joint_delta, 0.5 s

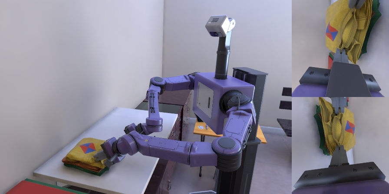R joints 92 -8 71 75 6 99 -8, 606 103 80, 85 -15 -50, 47 -18 86, 2. L joints 67 54 106 89 -89 -35 -86, 686 205 79, 68 -50 -54, -45 30 -84, 4. Torso joints 669. Base. Camera 607 1042 610, -14 -94 -30, -99 15 0

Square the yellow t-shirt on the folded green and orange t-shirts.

R497499494502493501508498 L494500502496509511479499 B500500500
